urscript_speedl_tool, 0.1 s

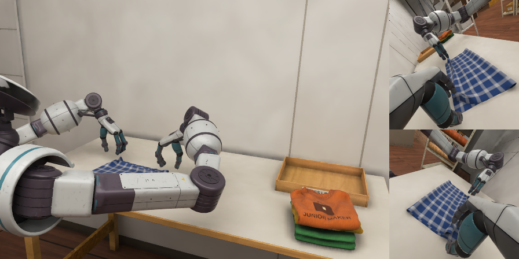R -97 618 1464, 0 100 0, -93 0 37, 50, tips 21 22 153, 30 93 155, 6 93 155. L -390 619 1628, 1 100 0, -91 1 42, 51, tips 21 -22 153, 30 -94 155, 6 -93 154. Base. Camera 1487, 1 30 96, 100 -3 0

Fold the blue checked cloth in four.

speedl(in_tool([0.000, -0.006, -0.076, 0.00, 0.00, 0.00]), a=5) # right
rq_move(147) # right
set_thumb([0.000, 0.000, 0.000]) # right
set_index([0.000, 0.000, 0.000]) # right
set_middle([0.000, 0.000, 0.000]) # right
speedl(in_tool([0.008, 0.013, -0.077, 0.00, 0.00, 0.00]), a=5) # left
rq_move(147) # left
set_thumb([0.000, 0.000, 0.000]) # left
set_index([0.000, 0.000, 0.000]) # left
set_middle([0.000, 0.000, 0.000]) # left
set_base([0.000, 0.000, 0.00])
